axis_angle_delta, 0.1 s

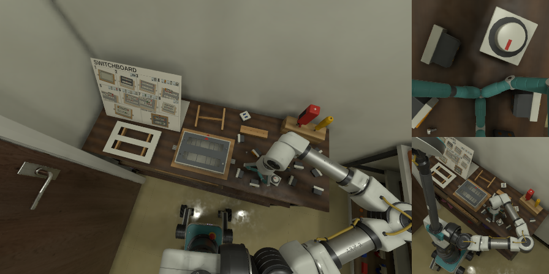R 446 -236 -18, 0 0 -100, -79 62 0, 3, tips 0 -7 166, 7 4 167, -8 5 167. Base. Camera 272 -3 862, 36 4 -93, 9 -100 -1

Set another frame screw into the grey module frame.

position: 0.1 0.6 2.1; rotation: 0.02 0.01 1.00 4.8; gripper: 0.0; thumb: 0.0 0.3 -0.2; index: -0.4 -0.2 -0.2; middle: 0.4 -0.2 -0.3
